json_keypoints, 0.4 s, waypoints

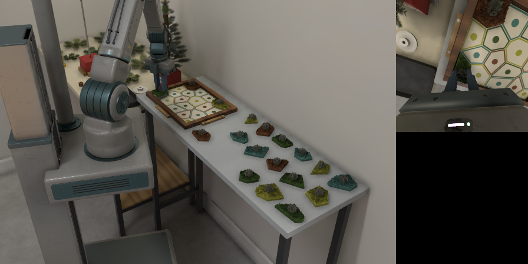R 271 432 823, 0 0 -100, 73 -69 0, 21. Camera 96 -1091 1621, 17 81 -55, 98 -21 -1
{"arm": {"points": [271.4, 432.2, 943.5, 255.9, 446.3, 823.5, 286.0, 417.8, 823.4]}}

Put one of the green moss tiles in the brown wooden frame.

{"arm": {"points": [270.1, 433.6, 932.8, 255.9, 446.6, 812.8, 283.6, 420.4, 812.8]}}
